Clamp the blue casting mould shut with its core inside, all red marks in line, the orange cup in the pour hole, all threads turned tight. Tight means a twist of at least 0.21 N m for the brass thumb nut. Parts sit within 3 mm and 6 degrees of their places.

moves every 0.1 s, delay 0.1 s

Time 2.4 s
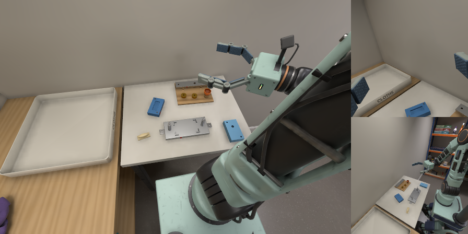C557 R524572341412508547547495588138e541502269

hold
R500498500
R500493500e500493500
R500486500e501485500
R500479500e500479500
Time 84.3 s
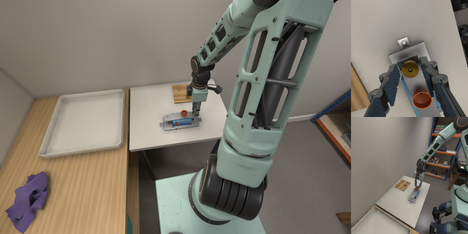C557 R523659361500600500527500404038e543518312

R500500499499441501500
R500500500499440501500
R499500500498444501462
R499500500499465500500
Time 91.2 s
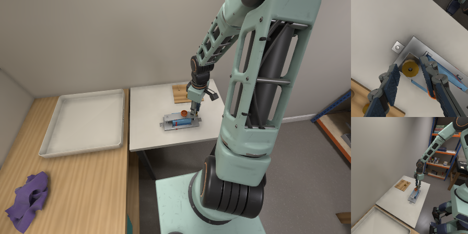C557 R524660361500600499472499404038e540518312

R500500500499441501500
R500500500499441501500
R500500499499440501500
R500500499499440501500
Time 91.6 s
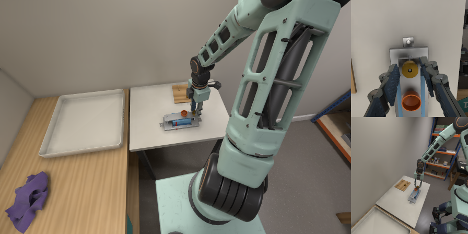C557 R523659360500600500558500418038e549520313

R500500500499445501462
R500500500499465500500
R500500500500488500500
R500500500500498500500
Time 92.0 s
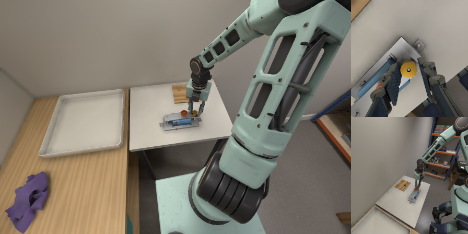C557 R523659360500600500595500469026e554522313

R501500499
hold
R501500499500505500500
R501500499500525500500
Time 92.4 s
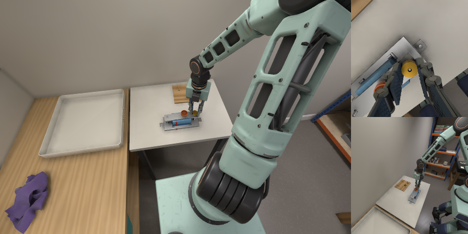C557 R523659360500600500595500470025e554521313

R501500499501546499500
R501500499501556499500
R501500500501559499500
R501500500501558499500
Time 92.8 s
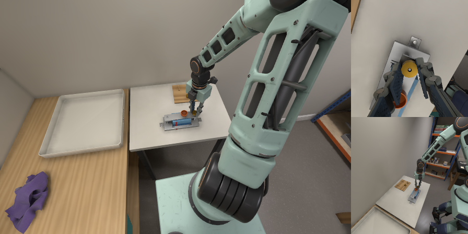C557 R523659360499600499557500418025e547519313

R500500500501558498500
R500500500501557498500
R500501500501558498500
R500501501501558499500
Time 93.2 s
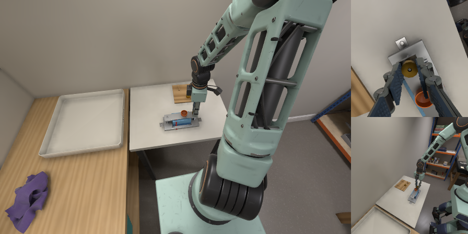C557 R523660360499600499474499403025e538517312

R500501501501558499500
R500501501501557498500
R500501501501558498500
R500501501501558498500
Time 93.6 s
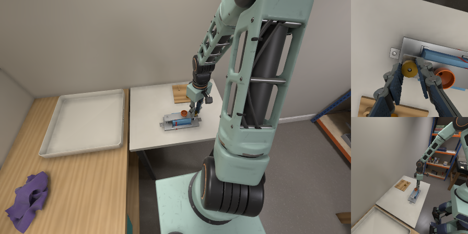C557 R524660360499600499410499457025e531516312

R500501501501557498500
R500501501501557498500
R501501501501557498500
R501501501500557498500
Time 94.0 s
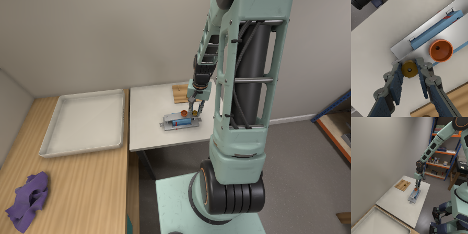C557 R524660360499600499405499530025e526516312

R501501501500557498500
R501501501500557498500
R501501501500557498500
R501501501499558498500
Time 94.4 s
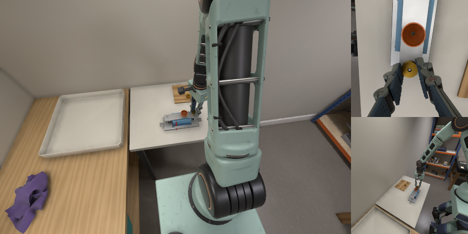C557 R524660360499600500460499592025e518517312

R501501501499558498500
R501501500499557498500
R501501500499557499500
R501501500499558499500
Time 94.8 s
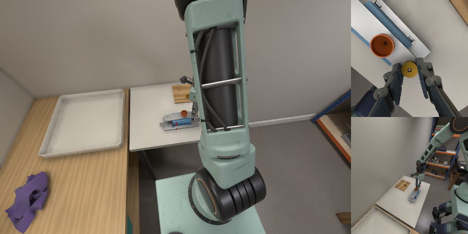C557 R524660360499600500553500585025e507519311

R501501499499557499500
R501501499499558499500
R501501499499554499500
R501501499499534499500
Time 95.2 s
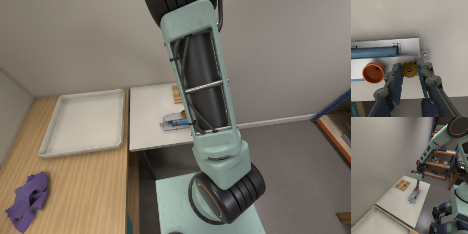C557 R525660360499600500599501516025e499522311

hold
hold
hold
R500501499500502500515
hold
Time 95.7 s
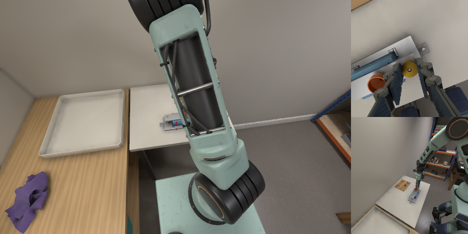C557 R525660360500600500600500497025e497522311

hold
hold
hold
hold
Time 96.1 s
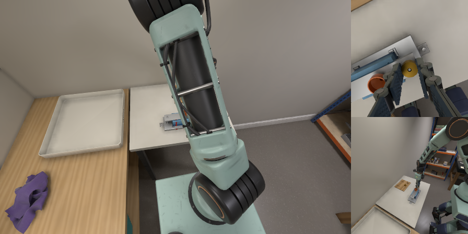C557 R525660360500600500600500496029e497522311

hold
hold
hold
hold
R500491500500499500500
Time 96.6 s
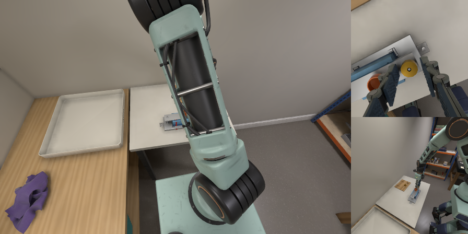C557 R525661360500600500600500495040e497523311

R500481502500496500503
R499474507502485500500
R498473513505471499500
R498481518507458498500
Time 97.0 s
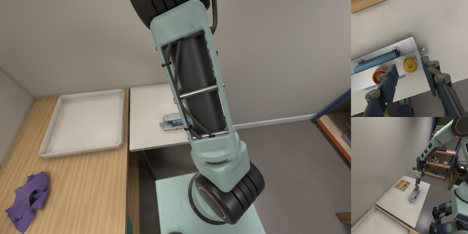C557 R524651363500600503598499518043e500517304

R498492521508451497500
R497499523508449496500
R497500523508449495500
R497500523508449493500
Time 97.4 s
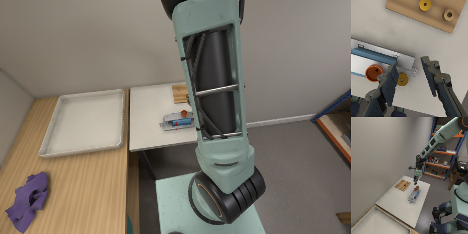C557 R523649371500599513567490574043e506514304

R497501523507449492500
R497503522504449491500
R497505522502449490500
R497508522500448490500
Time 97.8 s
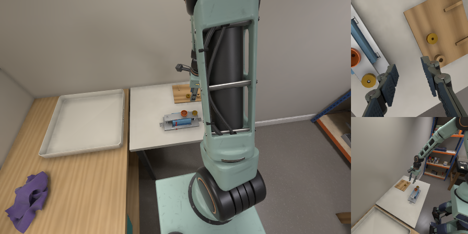C557 R521650382499598521486479597043e514516309

R497510522497449490500
R498512522495449491500
R497513522493449492500
R498513521492449493500
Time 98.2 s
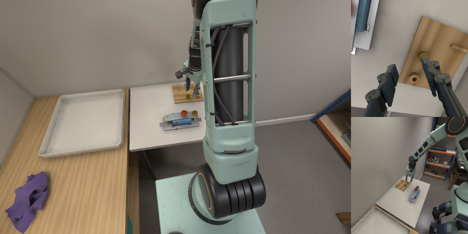C557 R520654391499599514426489567043e518521317

R497514521493450495500
R497516521493452497500
R498518518493457498500
R499518512496472499500
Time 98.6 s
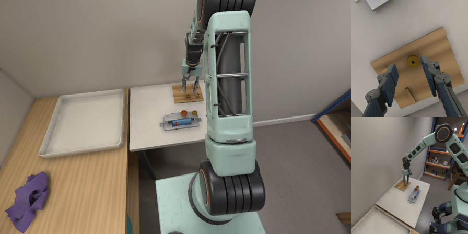C557 R518662400500600501400500493043e524535332

R499517505498486500500
R499510501
hold
hold
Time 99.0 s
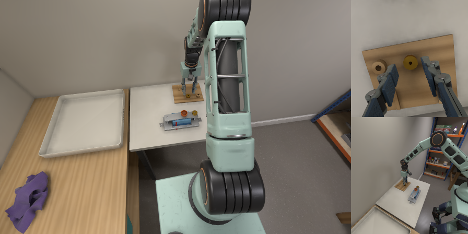C557 R518666402500600499402500480043e525539335

R500500500
R500501500
R500506500
R499511500
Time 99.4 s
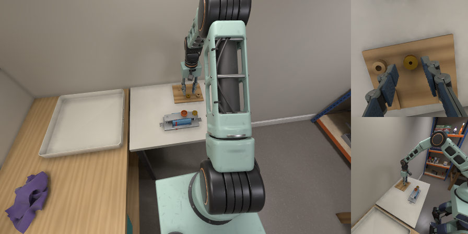C557 R518667402500600500402500481043e525540335

R499514501
R499514501
R500512500500501500500
R500509500
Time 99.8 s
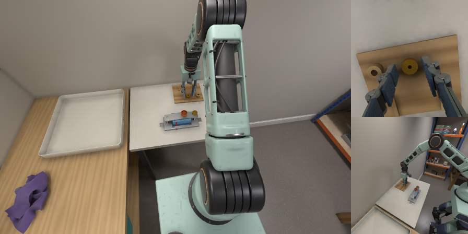C557 R518673402500600499402500481044e524542337

hold
hold
hold
hold
hold
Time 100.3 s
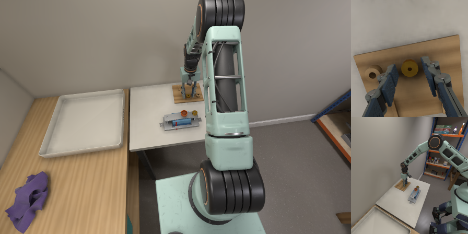C557 R518674402500600500402500482044e524544338

R500501500500500500460
R500501500500500500460
R500500500500500500460
hold
hold
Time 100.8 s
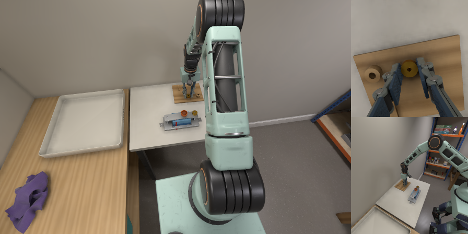C557 R518674402500600500402500482027e524544338

hold
R500495500
R500487500
R500475499
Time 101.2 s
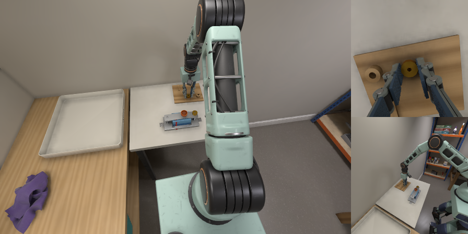C557 R518673402500600500402500482027e524542337

R499462499500499500500
R497457496500491500500
R494459490500477500500
R491469484499464500500
